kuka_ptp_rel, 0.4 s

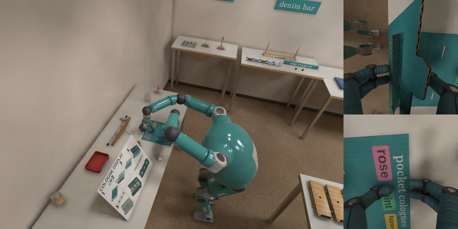R joints 121 43 -88 63 -78 84 -131, 635 -106 1, 1 0 -100, 100 -7 1, 29, tips 0 -23 129, 12 23 131, -12 23 131. L joints 143 30 -98 97 -66 71 85, 420 -83 43, 4 1 -100, 100 -7 3, 44, tips 0 33 130, 12 -28 130, -12 -28 130. Torso joints 374. Base. Camera 247 1063 1307, 12 -73 -67, -98 -21 6

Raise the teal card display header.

R: GRIP(33.1)
R: SET_middle({middle_x 0.0, middle_y -1.0, middle_z 0.1})
L: PTP_REL {A1 7.01, A2 0.19, A3 -1.88, A4 12.67, A5 -9.19, A6 -4.80, A7 15.43}
L: GRIP(45.5)
L: SET_index({index_x 0.0, index_y -3.5, index_z 0.5})
L: SET_middle({middle_x 0.0, middle_y -3.9, middle_z 1.4})
